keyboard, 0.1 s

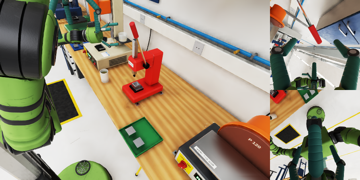R -154 163 410, 0 100 0, 54 0 -84, 102. L -86 295 737, 95 -21 -21, 11 -40 91, 102. Camera 841, 2 68 74, 100 -3 0

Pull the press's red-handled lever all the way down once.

esc
